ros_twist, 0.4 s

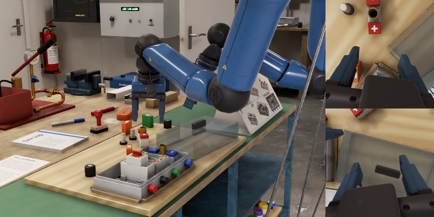R 437 -99 163, 36 13 -92, 27 -96 -2, 65. L 523 16 131, 14 -18 -97, -90 -44 -5, 68. Base. Camera -200 1155 498, 49 -83 -25, -86 -51 -1

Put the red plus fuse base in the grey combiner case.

right_twist: {linear: {x: 0.000, y: 0.000, z: 0.000}, angular: {x: 0.00, y: 0.00, z: 0.00}}
right_gripper: {position: 0.065}
left_twist: {linear: {x: 0.107, y: -0.097, z: -0.041}, angular: {x: -0.04, y: 0.10, z: 0.48}}
left_gripper: {position: 0.047}
cmd_vel: {linear: {x: 0.000, y: 0.000}, angular: {z: 0.000}}
